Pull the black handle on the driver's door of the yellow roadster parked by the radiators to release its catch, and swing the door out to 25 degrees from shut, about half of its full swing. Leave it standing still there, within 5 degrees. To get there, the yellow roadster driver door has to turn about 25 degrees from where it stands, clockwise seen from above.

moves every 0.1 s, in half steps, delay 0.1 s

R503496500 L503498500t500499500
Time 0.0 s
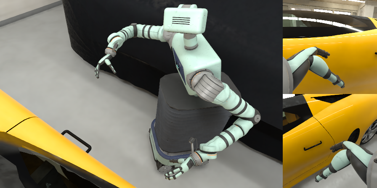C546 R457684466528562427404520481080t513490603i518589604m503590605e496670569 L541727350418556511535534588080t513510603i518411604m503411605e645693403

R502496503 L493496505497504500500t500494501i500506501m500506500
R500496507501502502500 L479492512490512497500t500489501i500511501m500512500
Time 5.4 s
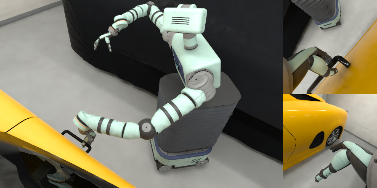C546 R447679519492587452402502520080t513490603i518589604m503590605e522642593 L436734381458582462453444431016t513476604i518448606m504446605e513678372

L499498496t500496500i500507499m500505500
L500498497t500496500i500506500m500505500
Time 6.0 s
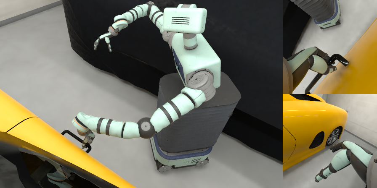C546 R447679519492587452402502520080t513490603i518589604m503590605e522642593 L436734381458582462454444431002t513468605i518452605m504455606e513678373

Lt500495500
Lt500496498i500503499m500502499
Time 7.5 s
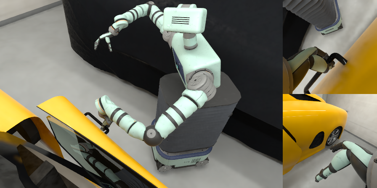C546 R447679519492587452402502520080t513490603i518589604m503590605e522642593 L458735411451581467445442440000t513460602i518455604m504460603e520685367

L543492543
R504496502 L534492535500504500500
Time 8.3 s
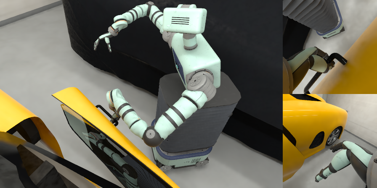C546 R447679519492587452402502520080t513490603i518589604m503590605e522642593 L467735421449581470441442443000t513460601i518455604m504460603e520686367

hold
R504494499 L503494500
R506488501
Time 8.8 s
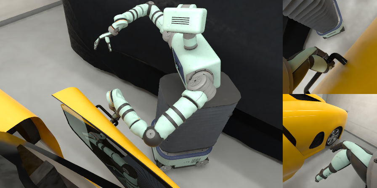C546 R447677519492587452402502520080t513490603i518589604m503590605e522641593 L467735421449581470441442443000t513460601i518455604m504460603e521686368

R503472500e495488496 Le514486517
R503470500e497486495 L503496500502500499500e514484520
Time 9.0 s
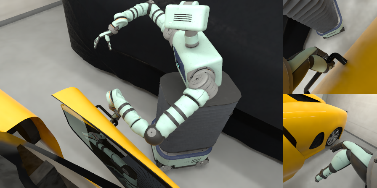C546 R447674519492587452402502520080t513490603i518589604m503590605e522639593 L467735421449581470441442443000t513460601i518455604m504460603e523684370

R503464500e499480496 Le517478520
R503462500e499476496 Le517476525
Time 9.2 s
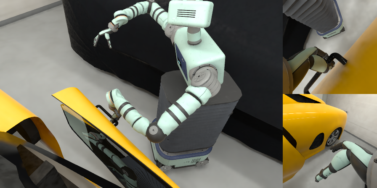C546 R447670519492587452402502520080t513490603i518589604m503590605e523636592 L467735421450581470441443443000t513459601i518455604m504460603e524682372

R503460500501500502500e499472496 L504496502e518474526
R504458499e500470493 Le518470526
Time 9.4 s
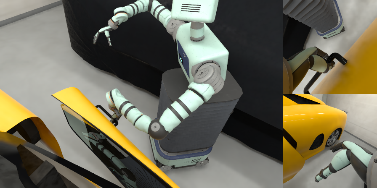C546 R447665519492587452402502520080t513490603i518589604m503590605e523632592 L467735421450581470441443443000t513459601i518455604m504460603e527679374

R503458500e500468493 Le517470527
R503458500e500466493 Le515470529
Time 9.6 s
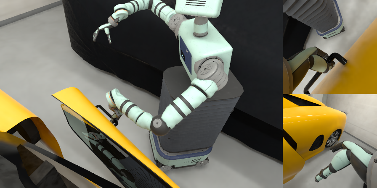C546 R447661519492587452402501520080t513490603i518589604m503590605e524628592 L467735421450581470441443443000t513459601i518455604m504460603e529675377

R500458500e500466493 Le515468529
R502460499e500466493 Le513468530
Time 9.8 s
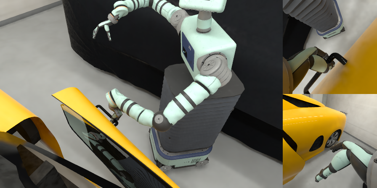C546 R447656519492587452402502520080t513490603i518589604m503590605e524624591 L467735421450581470441443443000t513459601i518455604m504460603e530671380

R503462500500500500500e500466493 L504494502e512468531
R502466499e500470493 Le511468529
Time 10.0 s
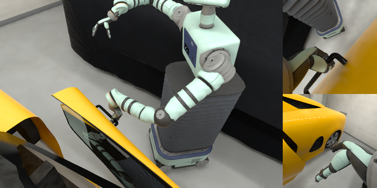C546 R447653519492587452402502520080t513490603i518589604m503590605e525619591 L467735421450581470441443443000t513459601i518455604m504460603e532668383

R500468500e498472494 Le509472528
R502472499e498476494 L503492500e506476523
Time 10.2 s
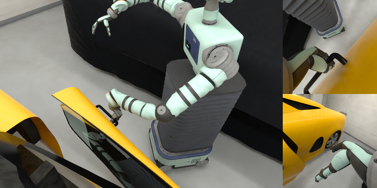C546 R447649519492587452402502520080t513490603i518589604m503590605e525616590 L467735421450581470441443443000t513459601i518455604m504460603e533665386

R503476500500500500500e498482494 Le504480519
R503482500e500486497
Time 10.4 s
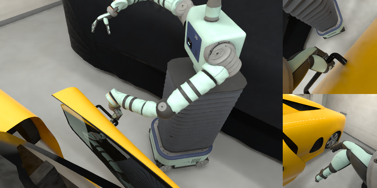C546 R447647519492587452402502520080t513490603i518589604m503590605e525613590 L467735421450581470441443443000t513459601i518455604m504460603e533663388

R502488499e498490497 L503490500
hold
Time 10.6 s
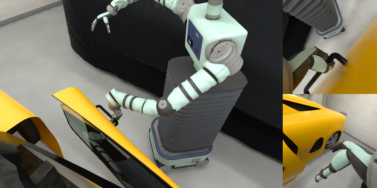C546 R447646519492587452402502520080t513490603i518589604m503590605e525612590 L467735421450581470441443443000t513459601i518455604m504460603e533661390

hold
R504494499
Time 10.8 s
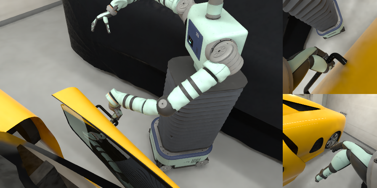C546 R447646519492587452402502520080t513490603i518589604m503590605e525612590 L467735421450581470441443443000t513459601i518455604m504460603e533661390

hold
hold
L511492509
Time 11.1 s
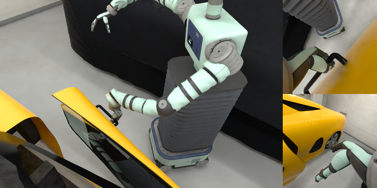C546 R447646519492587452402502520080t513490603i518589604m503590605e525612590 L467735421450581470441443443000t513459601i518455604m504460603e533661389

L524492520499502498500
L540492536499504496500
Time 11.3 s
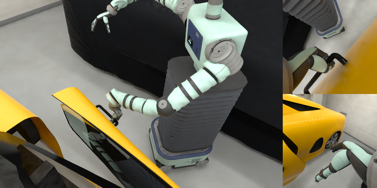C546 R447646519492587452402502520080t513490603i518589604m503590605e525612590 L468735422450581470441443443000t513460601i518455604m504460603e534662389

R506496501500500500500 L555490547501506494500i498524486m500509495
R506494501 L567490558501508494500
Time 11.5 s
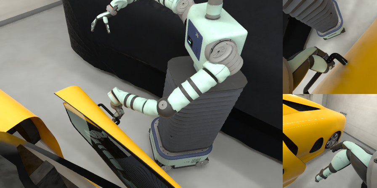C546 R447646518492587452402502520080t513490603i518589604m503590605e526612590 L472735426451582471439444445000t513460602i518455604m504461603e535663389

L576492564500508493500
L582492565499506491500
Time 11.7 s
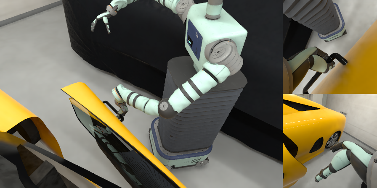C546 R447646519492587452402502520080t513490603i518589604m503590605e526612590 L479735432451583472436445446000t513460602i518455604m505460603e537665389

L584492564499506491500
L579492557499508491500
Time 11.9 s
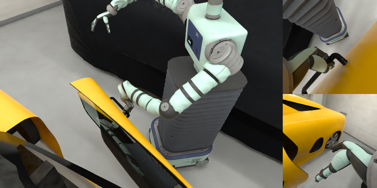C546 R447646519492587452402502520080t513490603i518589604m503590605e526612590 L488735440453584473433446448000t513460601i518455604m505460603e538667390

L573492552499508491500
L563492541500506493500
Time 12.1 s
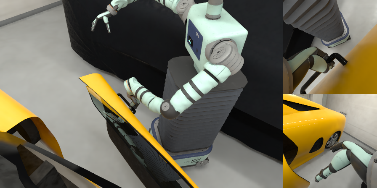C546 R447646519492587452402502520080t513490603i518589604m503590605e525612590 L498735448455585474430448452000t513459601i518455604m505460603e540669392

L558492538500506493500
L552490532498504494500
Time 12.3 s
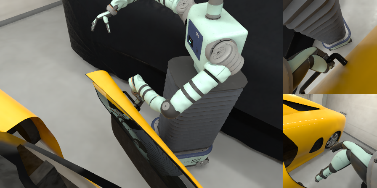C546 R447646519492587452402502520080t513490603i518589604m503590605e525612589 L502735451456586475428449453000t513459601i518455604m505460603e540670393

L543490526499502496500
L530490518499502496500
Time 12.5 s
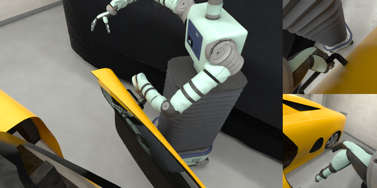C546 R447646519492587452402502520080t513490603i518589604m503590605e525612590 L507735454457587475427450454000t513459601i518454604m505460603e541671395

L521490512
L513490508500502497500
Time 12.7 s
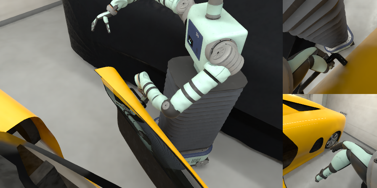C546 R447646519492587452402502520080t513490603i518589604m503590605e525612589 L510735456457587475426450455000t513459601i518454604m505460603e541671395

L509490506
L507490503
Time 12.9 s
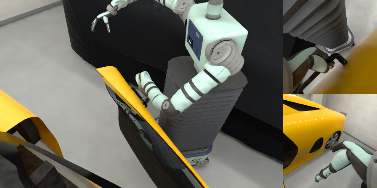C546 R447646519492587452402502520080t513490603i518589604m503590605e525612589 L511735456458587475425451456000t513459601i518454604m505460603e541671396

hold
R504496499
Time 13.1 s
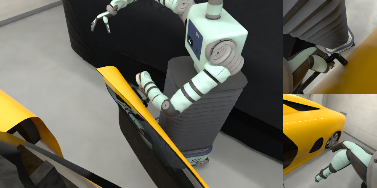C546 R447646519492587452402502520080t513490603i518589604m503590605e525612589 L511735457458587475425451456000t513459601i518454604m505460603e541671396

hold
Lt503476485i498520490m499507496
L504492502t501491496i499507497m500502499
L504494502t500501500i499500500m500499500
L506494501t499501500i499499500
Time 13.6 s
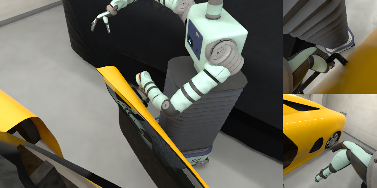C546 R447646519492587452402502520080t513490603i518589604m503590605e525612589 L512735457458587475425451456000t514461602i518453605m505459604e541671396

L506494501t499501500i500499500m500498500
L507492503t499502500i500499500m500498500
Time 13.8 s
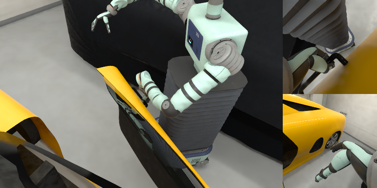C546 R447646519492587452402502520080t513490603i518589604m503590605e525612589 L512735457458587475425451456000t514462602i518452605m505459604e541671396

L508488501t499506500i500495499m500492500
L510482503t498516501i500488499m500483500
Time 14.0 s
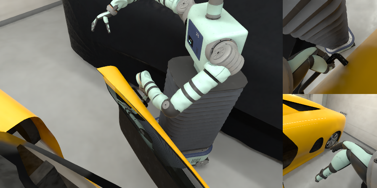C546 R447646519492587452402502520080t513490603i518589604m503590605e525612589 L512735457458587475425451456000t514463602i518450605m505457604e541671396

L510478503t498522502i500485500m500483500
L511472502t499516502m499482499
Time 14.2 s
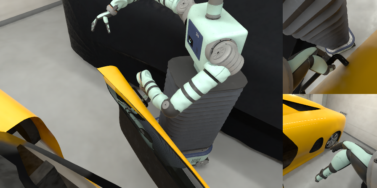C546 R447646519492587452402502520080t513490603i518589604m503590605e525612589 L513733458458587475425451456015t513472603i518443605m505445605e541671395

L512466504t500507501i500497500m498488499
L514462510i500502500m498498500
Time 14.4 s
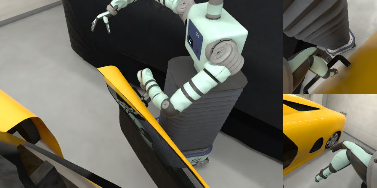C546 R447646519492587452402502520080t513490603i518589604m503590605e525612589 L514730459458587475425451456034t512483604i518436605m505436604e539670395

L517458520m499505501
L515454531
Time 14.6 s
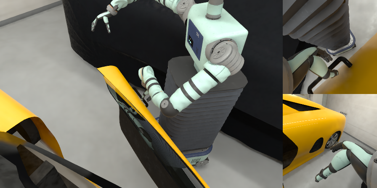C546 R447646519492587452402502520080t513490603i518589604m503590605e525612589 L516724461458587475425451455033t512483604i518438605m504435604e538668396

L516452540e481488533
L513454547
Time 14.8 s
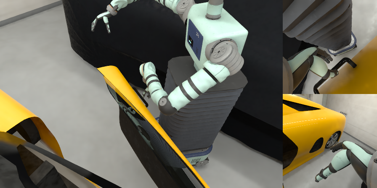C546 R447646519492587452402502520080t513490603i518589604m503590605e525612589 L517720464458587475425451456032t512483604i518439605m504438605e535667399

L510458549
L507462544
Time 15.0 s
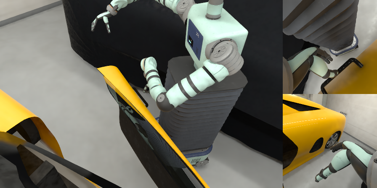C546 R447646519492587452402502520080t513490603i518589604m503590605e525612589 L518716470458587475425451456031t512483604i518439605m504438605e533665404

L506468537
L505476528
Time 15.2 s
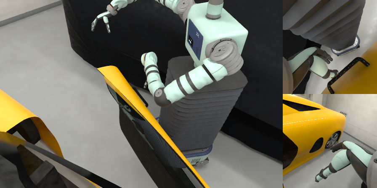C546 R447646519492587452402502520080t513490603i518589604m503590605e525612589 L519711476458587475425451456031t512483604i518439605m504439605e531663408

L504484519
L501490509
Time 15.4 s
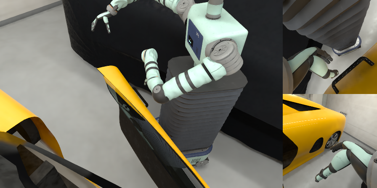C546 R447646519492587452402502520080t513490603i518589604m503590605e525612589 L519710478458587475425451456031t512483604i518439605m504439605e530662410

hold
hold
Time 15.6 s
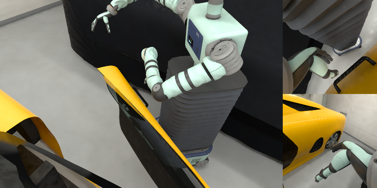C546 R447646519492587452402502520080t513490603i518589604m503590605e525612589 L519709479458587475425451456031t512483604i518439605m504439605e529661410

hold
hold
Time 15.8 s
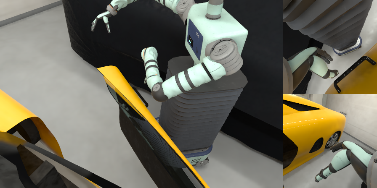C546 R447646519492587452402502520080t513490603i518589604m503590605e525612589 L519709479458587475425451456031t512483604i518439605m504439605e529661410

hold
hold
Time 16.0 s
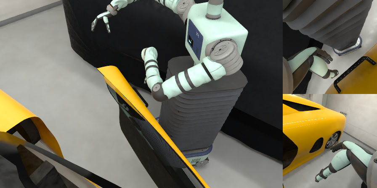C546 R447646519492587452402502520080t513490603i518589604m503590605e525612589 L519709479458587475425451456031t512483604i518439605m504439605e529661410

hold
hold
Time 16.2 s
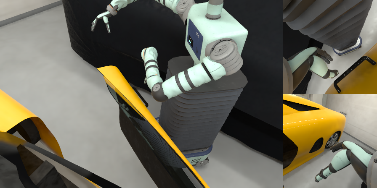C546 R447646519492587452402502520080t513490603i518589604m503590605e525612589 L519709479458587475425451456031t512483604i518439605m504439605e529661410

hold
hold
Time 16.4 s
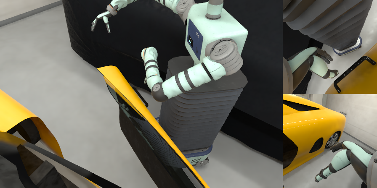C546 R447646519492587452402502520080t513490603i518589604m503590605e525612589 L519709479458587475425451456031t512483604i518439605m504439605e529661410

done
